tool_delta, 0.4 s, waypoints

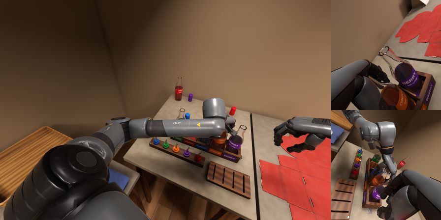R 395 358 248, -4 100 4, -61 -6 79, 16, tips 17 31 124, 25 64 125, 6 63 125, -13 40 67. L 269 470 393, 4 100 5, -82 6 -57, 49, tips 16 -13 123, 26 -78 124, 6 -79 124, -14 -43 57. Base. Head 38 40. Camera 601, 0 64 77, 100 0 0

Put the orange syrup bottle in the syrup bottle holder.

R500500500500500500501t500500500i500499500r500500500 L500501500500500500508t500505500i501494500m500495500r500500501 B500500500
